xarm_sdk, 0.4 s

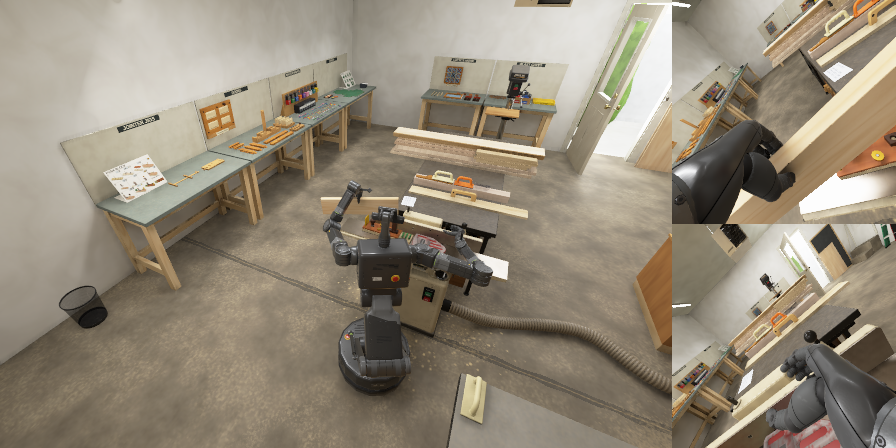R 367 -506 1023, 84 50 -20, 51 -86 1, 57, tips 15 11 125, 21 83 125, 4 83 125, -13 84 122, -27 85 109. L 612 81 1116, 13 -5 -99, -94 30 -13, 23, tips 13 -29 124, 15 -68 124, 4 -67 124, -13 -66 120, -29 -66 109. Base. Camera -1253 297 2289, 80 -2 -59, -3 -100 -1
right.set_servo_cartesian([367.2, -505.8, 1023.1, 177.9, -78.7, 32.7])
right.set_gripper_position(507)
right.move_thumb(14.7, 10.5, 124.5)
right.move_index(20.9, 82.8, 125.2)
right.move_middle(4.3, 82.8, 125.4)
right.move_ring(-12.5, 83.9, 121.6)
right.move_little(-27.2, 85.4, 109.3)
left.set_servo_cartesian([611.9, 81.2, 1116.1, -172.3, -0.3, -107.6])
left.set_gripper_position(203)
left.move_thumb(13.1, -29.4, 123.7)
left.move_index(15.4, -67.5, 124.4)
left.move_middle(3.7, -67.2, 124.4)
left.move_ring(-13.0, -65.8, 120.4)
left.move_little(-28.8, -66.2, 109.1)
base.move(0.0, 0.0, 0.0)

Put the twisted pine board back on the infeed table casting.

right.set_servo_cartesian([365.5, -508.1, 1022.7, 178.4, -78.9, 32.3])
right.set_gripper_position(506)
right.move_thumb(15.0, 11.0, 124.7)
right.move_index(20.9, 82.4, 125.1)
right.move_middle(4.3, 82.9, 125.4)
right.move_ring(-12.5, 83.7, 121.6)
left.set_servo_cartesian([609.7, 78.2, 1121.0, -172.2, -0.1, -107.7])
left.set_gripper_position(66)
left.move_thumb(16.8, -74.4, 97.9)
left.move_index(20.5, -42.6, 114.7)
left.move_middle(4.7, -56.4, 120.2)
left.move_ring(-11.3, -58.7, 118.1)
left.move_little(-28.4, -66.1, 109.2)
base.move(-18.0, -49.0, -2.4)
